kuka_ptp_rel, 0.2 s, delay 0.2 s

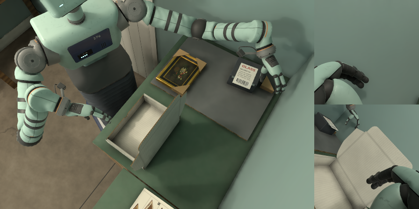R joints 52 41 0 138 103 -115 59, 443 -124 177, 24 24 -94, 66 67 34, 81, tips 13 -10 103, 18 89 104, 3 90 105. L joints 60 57 8 67 79 -83 10, 685 481 174, 36 -3 -93, -93 10 -36, 68, tips 13 1 104, 17 -80 105, 4 -80 106. Torso joints 176. Base. Camera 842 -78 925, -39 20 -90, 54 84 -5

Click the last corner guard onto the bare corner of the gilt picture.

L: PTP_REL {A1 5.95, A2 0.27, A3 -3.71, A4 -13.19, A5 -2.84, A6 -3.10, A7 0.27}
